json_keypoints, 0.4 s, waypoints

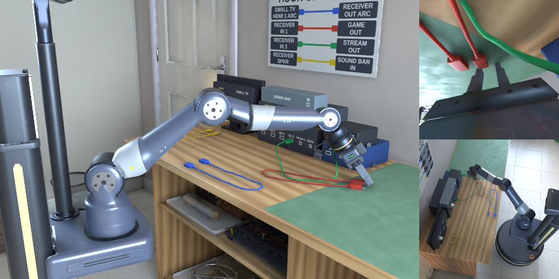R 781 -277 16, 50 -31 -81, 53 85 -1, 30. Base. Camera -114 -1179 478, 38 89 -27, 92 -40 -1
{"arm": {"points": [721.3, -239.4, 113.3, 767.8, -298.2, 16.3, 793.9, -256.0, 16.0]}, "base": [0.0, 0.0, 0.000]}

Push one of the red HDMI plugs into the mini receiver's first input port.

{"arm": {"points": [718.0, -243.7, 114.0, 764.6, -302.5, 17.1, 790.7, -260.3, 16.7]}, "base": [0.1, -0.6, 0.000]}
